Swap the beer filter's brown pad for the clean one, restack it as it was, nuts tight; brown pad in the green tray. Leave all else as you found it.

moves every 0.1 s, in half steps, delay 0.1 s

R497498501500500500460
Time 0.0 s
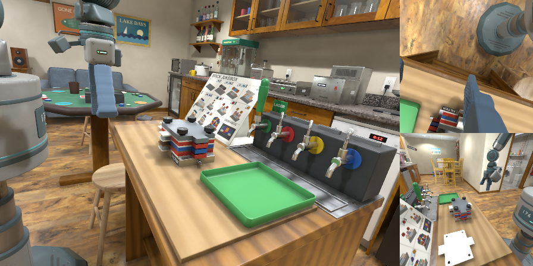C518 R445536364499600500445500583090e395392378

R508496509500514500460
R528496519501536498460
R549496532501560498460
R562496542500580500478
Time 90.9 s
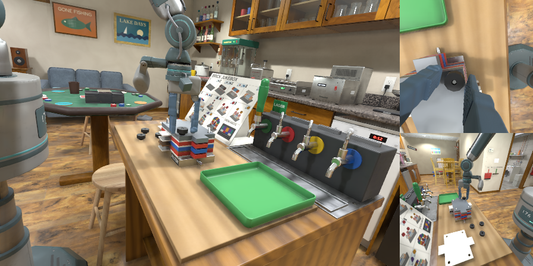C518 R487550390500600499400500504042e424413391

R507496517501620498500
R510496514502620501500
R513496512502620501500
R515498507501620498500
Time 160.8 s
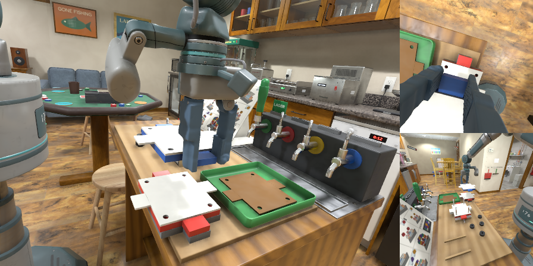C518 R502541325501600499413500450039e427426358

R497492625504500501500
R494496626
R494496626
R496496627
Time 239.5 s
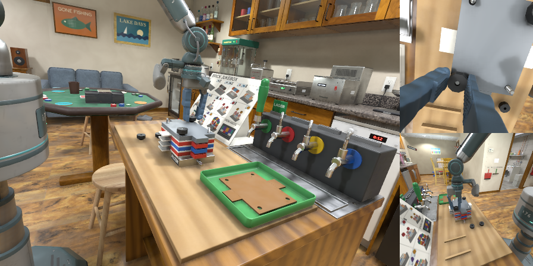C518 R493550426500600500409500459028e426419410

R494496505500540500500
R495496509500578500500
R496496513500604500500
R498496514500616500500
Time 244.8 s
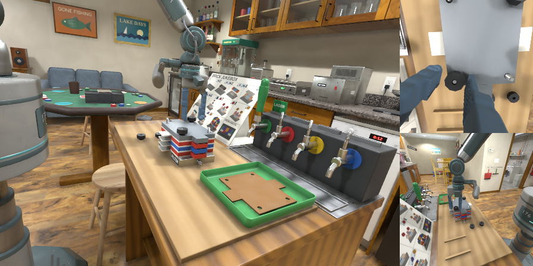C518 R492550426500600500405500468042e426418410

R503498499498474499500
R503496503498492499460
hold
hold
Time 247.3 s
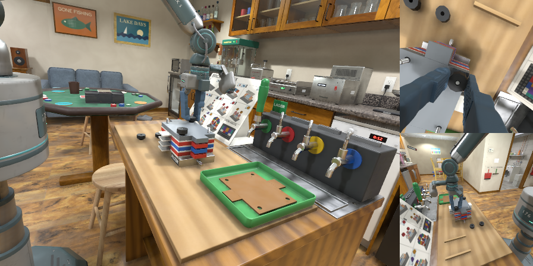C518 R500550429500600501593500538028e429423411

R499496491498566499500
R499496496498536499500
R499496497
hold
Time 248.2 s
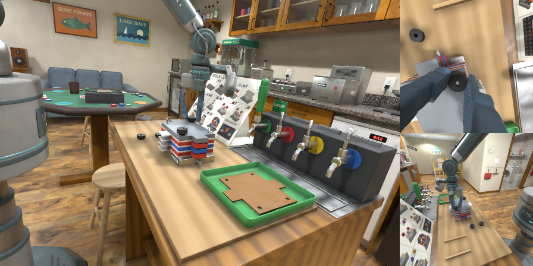C518 R500550427500600501600500498030e429423410

hold
hold
R497496501
R502492501
R497474503500484500500
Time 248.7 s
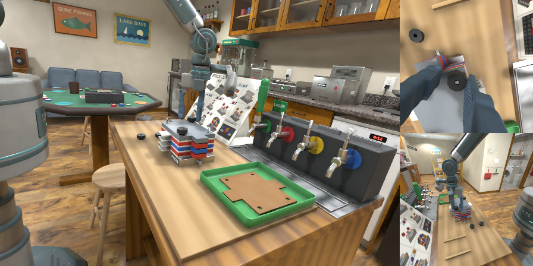C518 R500550427500600500600500497042e429423410

R482448509500454500500
R447442515498428499500
R401462522498412499500
R371484525500406500500
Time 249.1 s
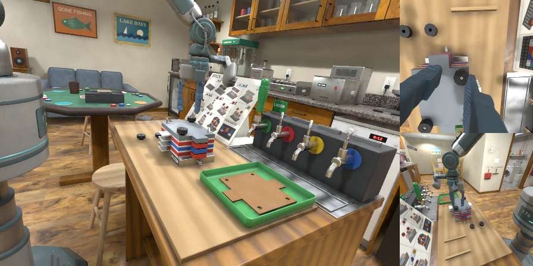C518 R496542429500600500596500527042e424416411

R359494521500406500500
R360504519499406502500
R361516517499402502500
R387546513499398502500
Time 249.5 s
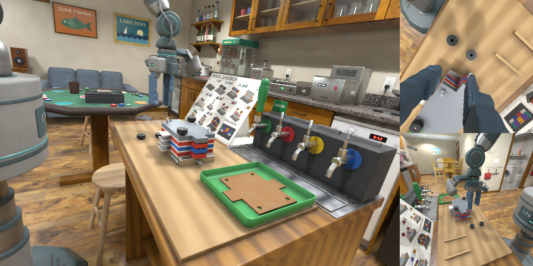C518 R464541434501600500548500588042e407401414

R427588507499398502500
R464608501499410502500
R484596499499430502500
R490560497499456502500
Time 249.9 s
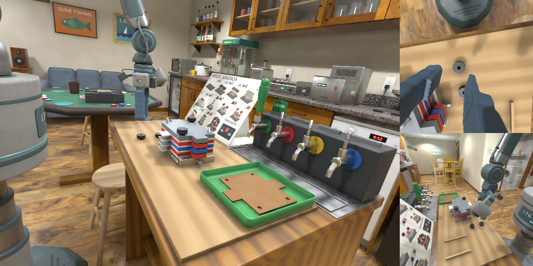C518 R450559435500600500480500598042e415410420

R492524498500480500500
hold
R498496499
hold
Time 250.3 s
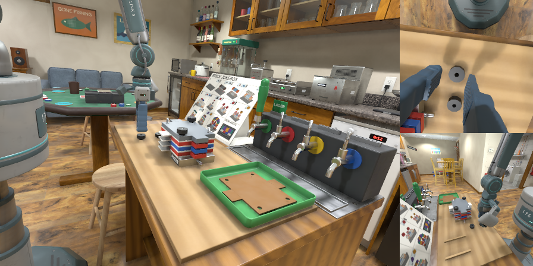C518 R449565435500600500466500594042e417412421

hold
hold
R500498500
hold
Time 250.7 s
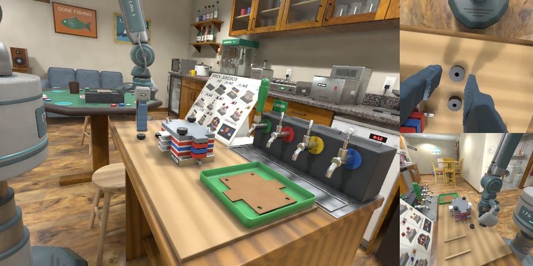C518 R450565435500600500466500594042e417412421

hold
R498498499
hold
R498500499
R496512499
R494526498
R496532499
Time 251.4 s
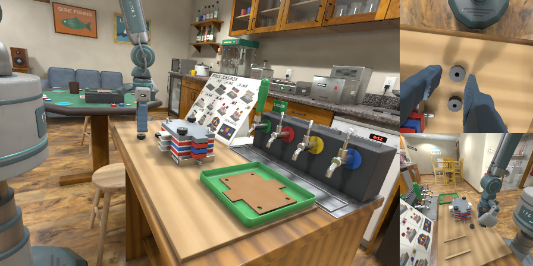C518 R450566435500600500466500594042e418413421

R498530499
R499522496
R500510494
R499502496
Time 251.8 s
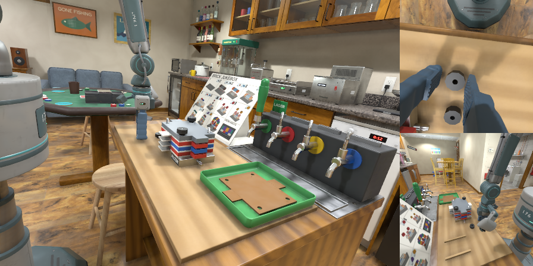C518 R450573434500600500466500594042e422418422

hold
hold
R498498499500500500460
R498498499500500500460
R498496499500500500460
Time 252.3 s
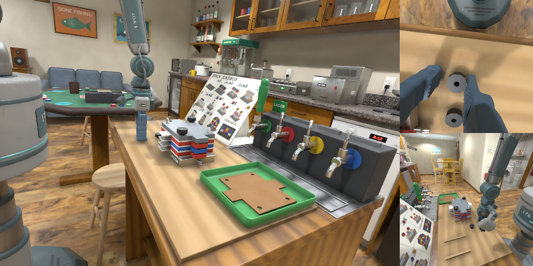C518 R450574434500600500466500594039e422419422

R498496499500500500470
hold
hold
R498484499500498500500
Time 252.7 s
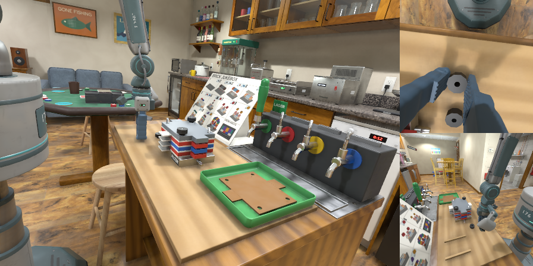C518 R450573434500600500466500594028e422418422

R498468499500488500500
R493444496500450500500
R488424492500410500500
R486414490500392500500
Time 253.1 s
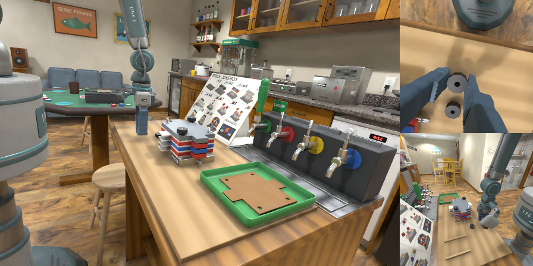C518 R449565433500600500443500582028e415410419

R489416488500390500500
R496420486497388501500
R506424481497388501500
R521440473497388501500
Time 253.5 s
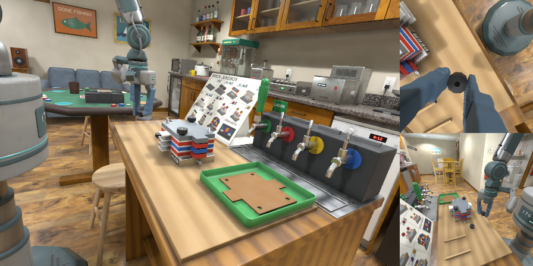C518 R448549431501600500403500524028e406400414

R538460464500388500500
R558478455498388499500
R572490449498388499500
R579498449498388499500
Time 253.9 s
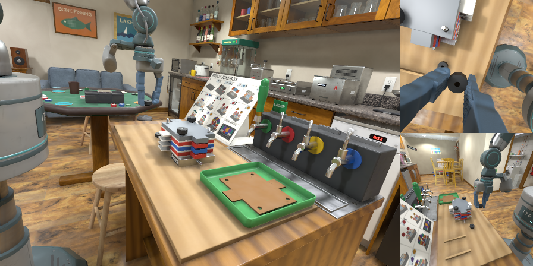C518 R456540424500600501417500444028e404397408

R580498452499392497500
R564498463499414497500
R543498476499440497500
R520498489499468497500
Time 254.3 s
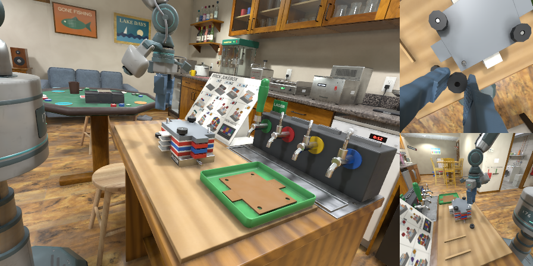C518 R472540414499600501478500402028e412403403

hold
hold
hold
hold
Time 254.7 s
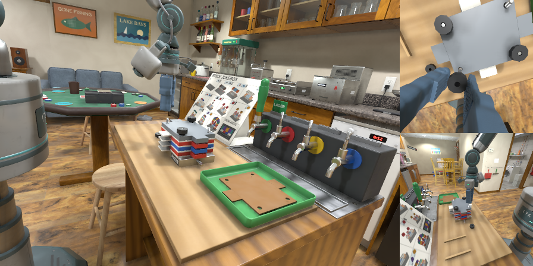C518 R475540412500600500492500400028e413404402

hold
R496496501
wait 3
R502510501
R508522500
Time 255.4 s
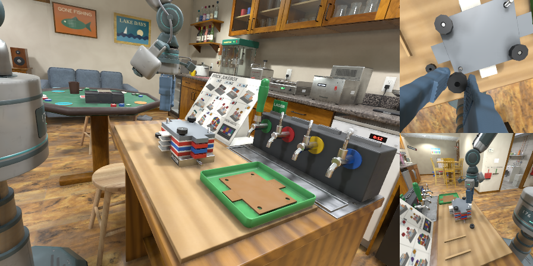C518 R475540412500600500492500400028e414404402

R506526500
R502522501
R496518501
R496514501
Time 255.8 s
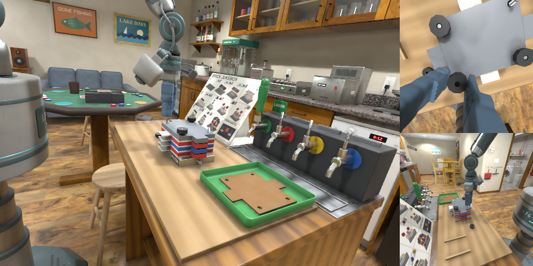C518 R476546412500600500492500400028e418407403

R497514501
R498514499
R498512499
R496508501501508498500
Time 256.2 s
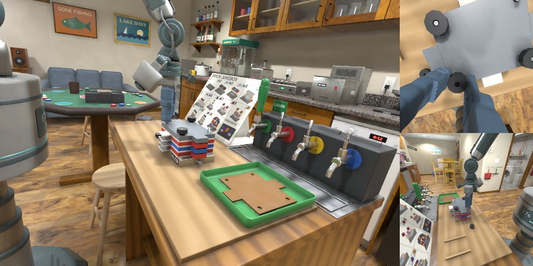C518 R476549412500600500492500400028e419409403

R491504503501548498500
R486502504500594500500
R485502508502616501500
R486502510502620501500
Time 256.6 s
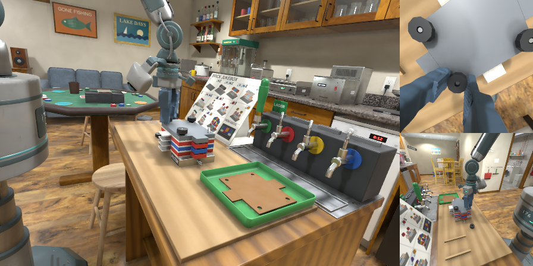C518 R475550413500600500458500409028e419409403

R488502513502622501500
R490502514502622501500
R493502515503620499500
R497502516503620499500
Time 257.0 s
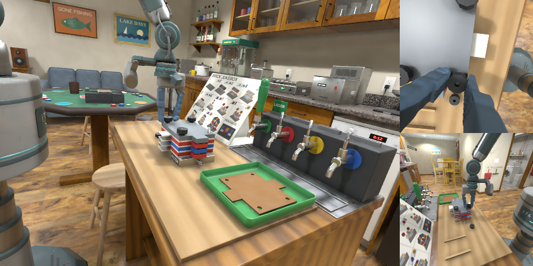C518 R473550415500600499403500476028e418409405

R500502515503622499500
R504502514503622499500
R507502513503622499500
R507502511503620499500
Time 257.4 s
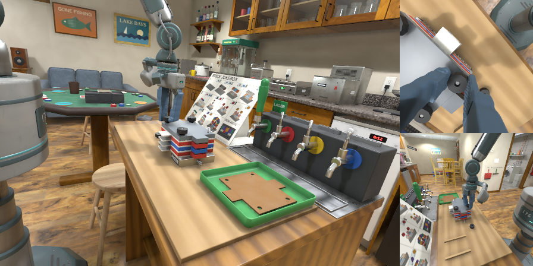C518 R474550419499600499428500569028e419410407

R510502507501620498500
R511502504501622498500
R513502500501622498500
R511502497501622498500
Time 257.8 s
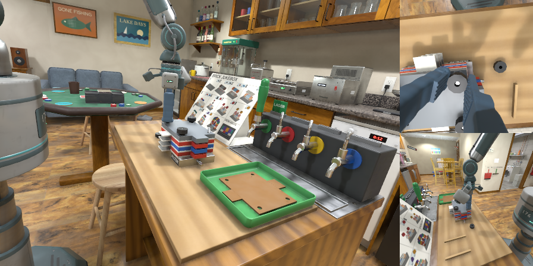C518 R477550420499600500498500600028e420411407

R510502495501622498500
R509502492501622498500
R505502489501620498500
R504502487501620498500
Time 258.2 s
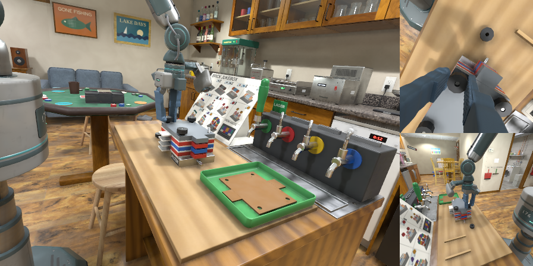C518 R479551418499600500577500564028e421412406

R500500485501622498500
R498500485500622500500
R494500486500622500500
R491500487500622500500
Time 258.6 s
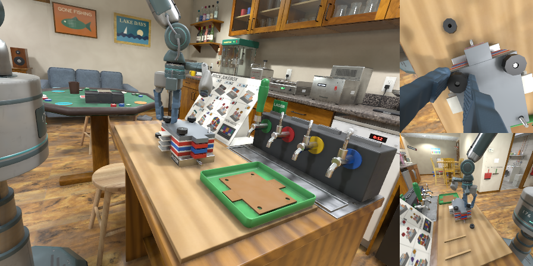C518 R480551415500600500598500480028e421412404

R488498490500620500500
R486498491500612500500
R489498495500572500500
hold
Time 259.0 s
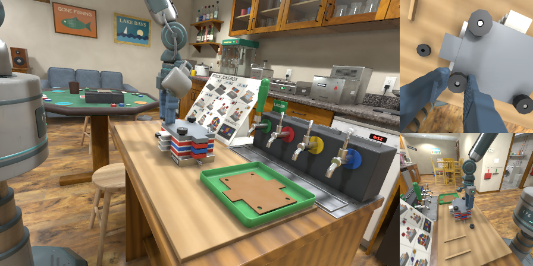C518 R478551413500600500541500409028e420410403

hold
R498498499500500500500
hold
R498498499500500500513
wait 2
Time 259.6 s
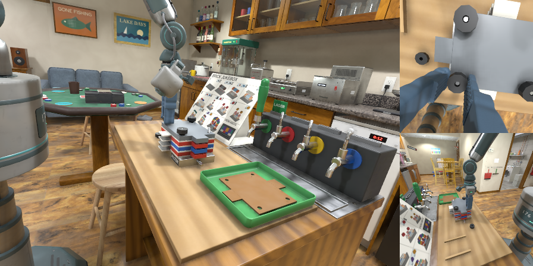C518 R478551413500600500537500407029e421410403

hold
R497496501500496500500
R503494499500476500500
R507494498500450500500
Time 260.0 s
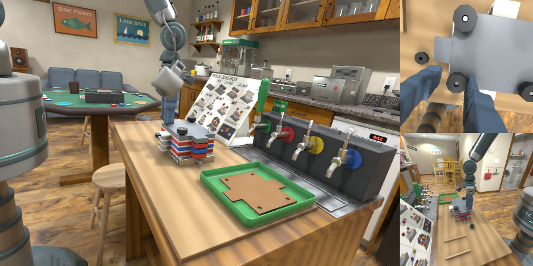C518 R478551412500600500538500407042e421411403

R510496503500418500500
R509496511498394499500
R507496517499382497500
R504496520501380498500
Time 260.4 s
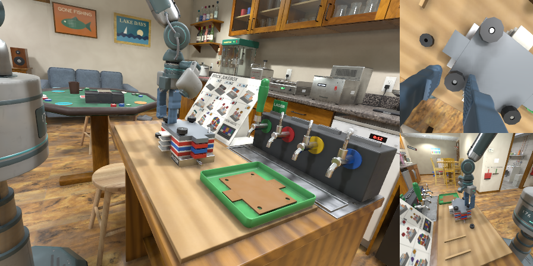C518 R481550414500600500587500451042e421412404

R500498521500380500500
R496498520500380500500
R490498518500380500500
R486496517501380498500
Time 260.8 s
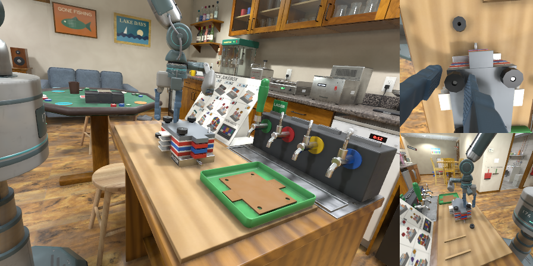C518 R481550417500600500596500527042e422412406

R483496514501380498500
R482498511500380500500
R481498507500380500500
R478498504500380500500
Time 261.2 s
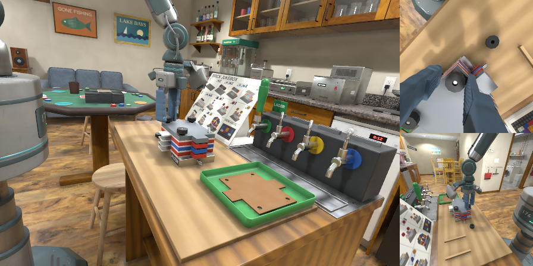C518 R478550421500600500528500596042e420411408

R477496499500380500500
R479496493500380500500
R482498490500380500500
R485498487498380499500
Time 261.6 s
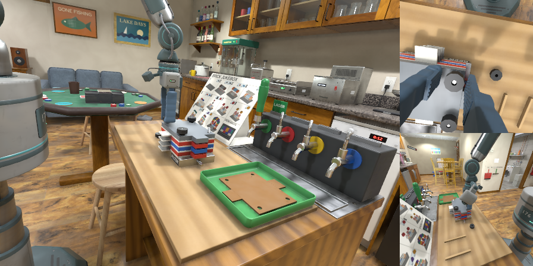C518 R474550420500600501442500582042e418409407

R486498483498380499500
R491496482498380499500
R495498482497380501500
R497498482497380501500
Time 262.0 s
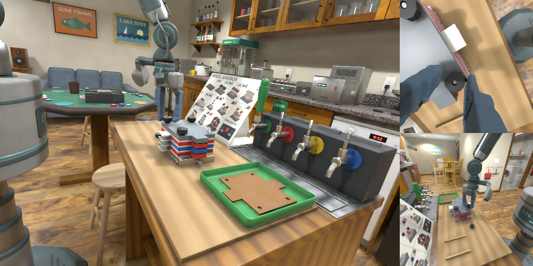C518 R472550417501600500401501517042e417408405

R503498482500380500500
R507498483500382500500
R509498486498392499500
R509498492498408499500
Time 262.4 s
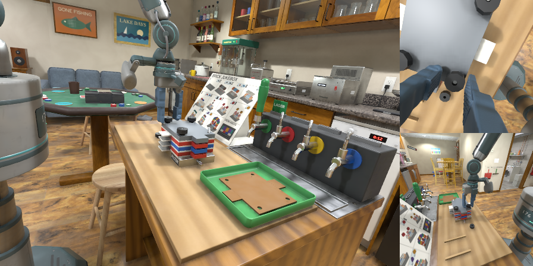C518 R473550413500600501425500434042e418408403

R506496500498444499500
R503496505498480499460
hold
hold
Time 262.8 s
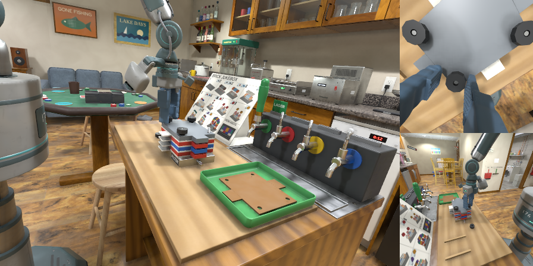C518 R475550413500600500461500408039e419409403

hold
R496498499501506498500
R493498502503536499500
R490498505502570501500
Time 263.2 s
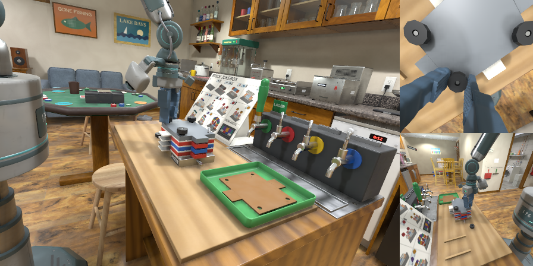C518 R475550413500600500457500410028e419409403

R489498509502598501500
R488498511503614499500
R491498514503618499500
R493498515503620499500
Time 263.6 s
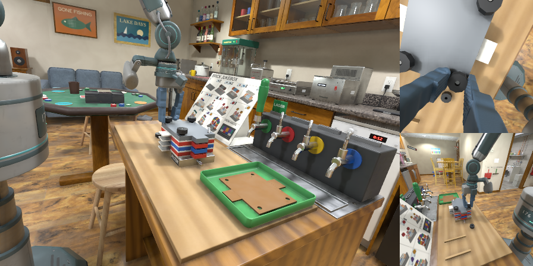C518 R473550414500600499412500453028e418408404

R498498514503620499500
R500498515503620499500
R502498513503620499500
R505498512503620499500
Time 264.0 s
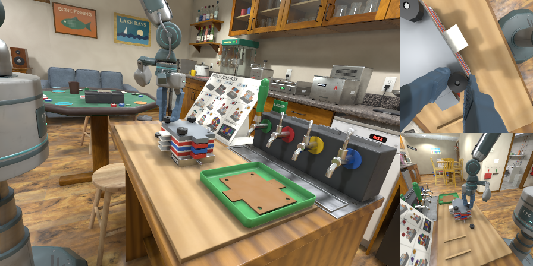C518 R473550418499600499408500540028e418409406

R508498509501620498500
R510498507501622498500
R511498504501622498500
R510498501501620498500
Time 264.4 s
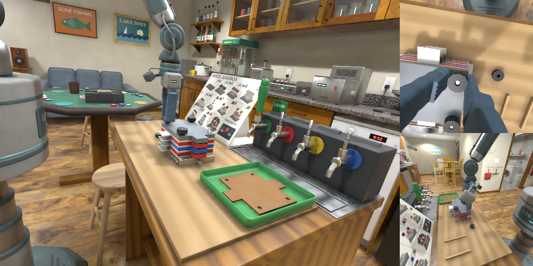C518 R476550420499600500474500596028e419410407

R511498497501620498500
R510498495501620498500
R509498492501620498500
R505498489501620498500
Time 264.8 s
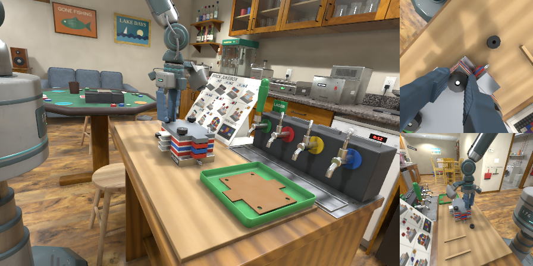C518 R479550419499600500567500574028e421411406

R504498489499622497500
R500498487498622499500
R498498487500620500500
R494498486500620500500
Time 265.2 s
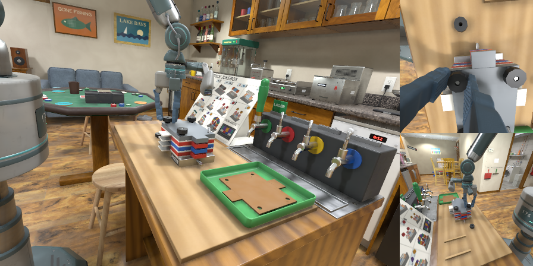C518 R480550416500600500600500504028e421412405

R491498487500620500500
R489498488500616500500
R490498493500598500500
R491498495500574500513
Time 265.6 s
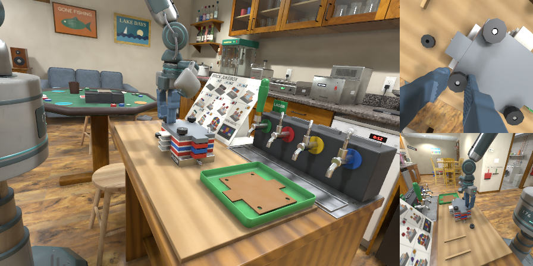C518 R479550413500600500567500426028e421411403

R494498498500542500500
hold
hold
R496496501
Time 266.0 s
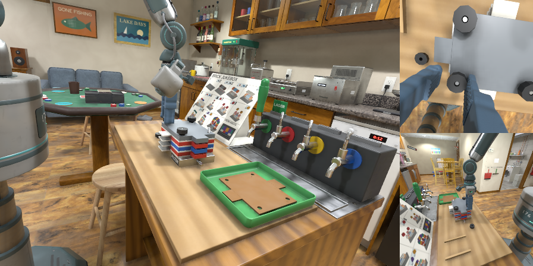C518 R478551413500600500537500407042e420410403

hold
hold
hold
R501496498500490500500
R503496497500474500500
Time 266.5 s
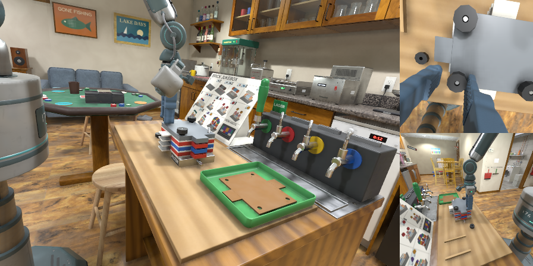C518 R478550412500600500540500408042e420410403

R508496500500436500500
R512496508500400500500
R510498516500384500500
R507498519499380497500
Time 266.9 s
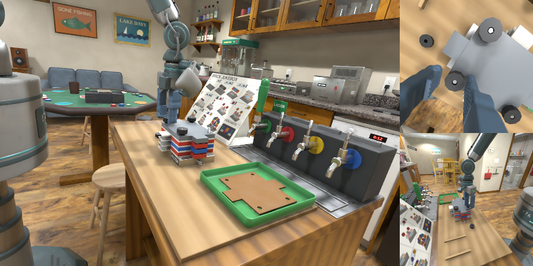C518 R480550413499600500581501441042e421411403

R502496520499380497500
R496496520500380500500
R492498519500380500500
R490498518500380500500
